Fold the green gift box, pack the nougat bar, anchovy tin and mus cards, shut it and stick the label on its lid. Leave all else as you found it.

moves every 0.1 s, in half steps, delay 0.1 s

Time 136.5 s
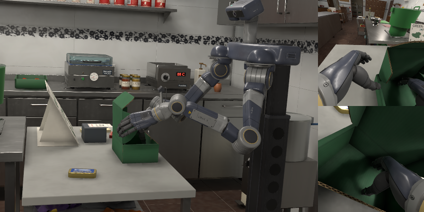C509 R477629745500600500404500471085t515498625i521596626m504600626r487597622l472597606e529596825 L475597698461573556587508549084t515503624i521404626m504404625r488403622l472402606e588595676

R513380520503532523500t500499500m500495500e468468481 L484516455493456481500
R537394534502536525500m499494499e482482483 L484518455493456481500
R555420551501532520500e497498495 L483520453492454483500
R554454573502530516500e512512516 L481520455493454481500
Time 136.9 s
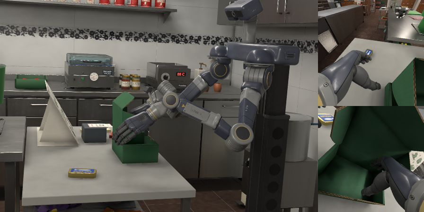C509 R480606749487599502401488489085t516497625i521596626m504598626r487597622l472597606e524591822 L470601687457581539566499575084t515503624i521404626m504404625r488403622l472402606e581592675

R538480595502532514500 L479520454493456481500
R512496611500536512500 L477520454493456481500
R490506620500538510500e541526561 L477520454493456481500
R471512625500540510500e543520563 L478520456493456481500
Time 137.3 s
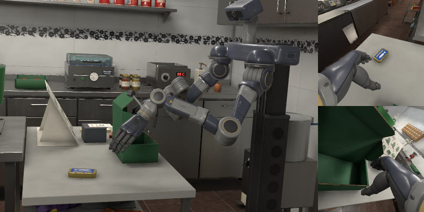C509 R487600768477597507404476513084t515497625i521596626m504596625r487597622l472597606e529595829 L465607675459589520537496593084t515503624i521404626m504404625r488403622l472402606e569586676

R457514625499540508500e542518557 L479522454493456481500
R448516620497540506500e536512546 L477522454493456481500
R442516617496540501500e527504536 L478518456492460483500
R436516616494540499500e514498528 L488510472496474489500
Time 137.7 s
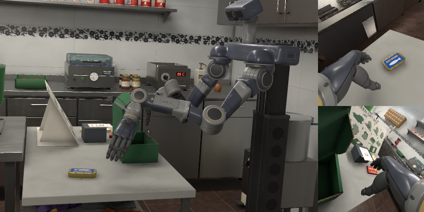C509 R477603795474596513414471542084t515497625i521596626m504596625r487597622l472597606e538599842 L460612664469595503503497600084t515503624i521404626m504404625r488403622l472402606e554576682

R434516615492540497500e500492524
R432516615491540495500e487484520
R430516615489538492500e475476517
R426520614485538490500e463468515
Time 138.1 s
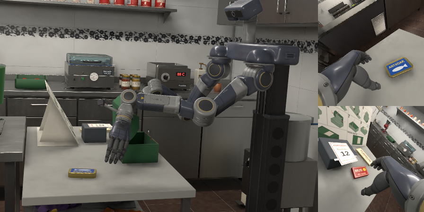C509 R462607821481597514430477567084t515497625i521596626m504596625r487597622l472597606e539598848 L458613660474597498492499600084t515503624i521404626m504404625r488403622l472402606e548571685

R424520614484538487500e454460511
R427520610484536485500e446450508
R432520605482536485500e439442503
R455512572487524490500e454454499 L504500501
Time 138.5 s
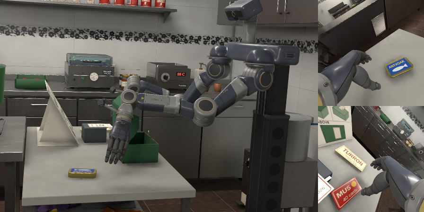C509 R446612846495600506450493587084t515497625i521596626m504596625r487597622l472597606e530589851 L458613661474597498492500600084t515503624i521404626m504404625r488403622l472402606e549571685

R484504526
R500498500500502500500
R503496496
hold
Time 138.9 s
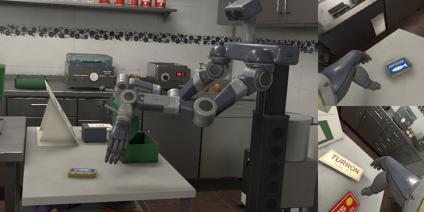C509 R440614855501600500461501592084t516497625i521596626m504596625r487597622l472597606e525584851 L458614661474597498492500600084t515503624i521404626m504404625r488403622l472402606e549571685

hold
hold
L502498498
R505498497 L503498496
hold
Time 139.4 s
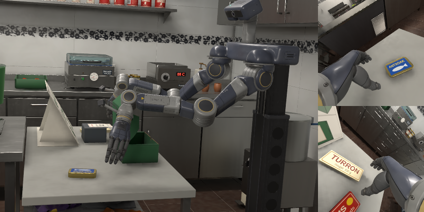C509 R440614855500600500461500592084t516497625i521596626m504596625r487597622l472597606e524583851 L458614661474597498492500600084t515503624i521404626m504404625r488403622l472402606e549571685

hold
R502498498
hold
B502500500
B509500500
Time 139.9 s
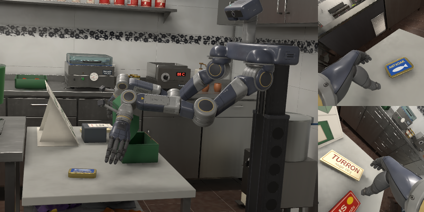C509 R440614855500600500461500592084t516497625i521596626m504596625r487597622l472597606e524584850 L458613660474597498492500600084t515503624i521404626m504404625r488403622l472402606e548571685

B521500500
R496502497 B532500500
B539500500
B539500500
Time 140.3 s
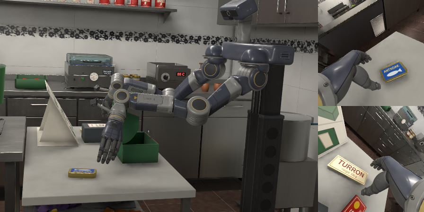C509 R431613852500600500461500592084t516497625i521596626m504596625r487597622l472597606e516583848 L449613657474597498492500600084t515503624i521404626m504404625r488403622l472402606e540571683

B534500500
B523500500
B510500500
hold
